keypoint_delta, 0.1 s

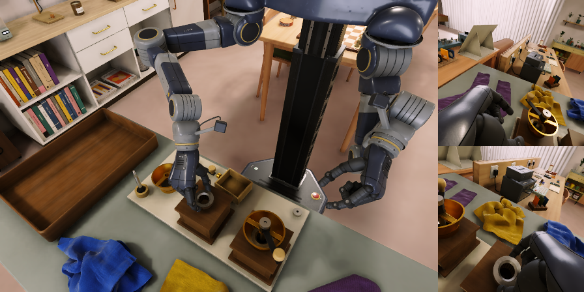R -64 599 381, 32 94 -13, -41 1 -91, 31, tips 14 15 125, 15 78 125, 6 45 63, -10 43 56, -22 42 51. L 215 490 316, -76 65 -2, -2 0 100, 25, tips 15 -19 124, 15 -74 126, 6 -43 74, -10 -40 66, -21 -39 59. Base. Camera 1515, -3 73 69, 100 4 0

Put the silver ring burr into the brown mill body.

R500510500494500486506499514t502518498i502482497m500500500r500499500l501499501 L500500500500500496500500505t500500500i500500500m500500500r500500500l500500499
